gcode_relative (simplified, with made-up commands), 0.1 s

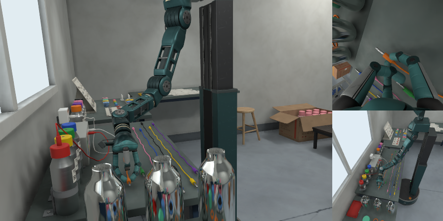R 414 405 41, 1 47 -88, -3 -88 -47, 21, tips 0 30 107, 12 7 152, -11 7 152. Base. Camera 497 1277 447, -25 -95 -20, -96 26 -5

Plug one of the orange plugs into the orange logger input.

G91 G1 X2.4 Y-11.5 Z23.1 A1.5 B0.9 C-1.8 S6.0
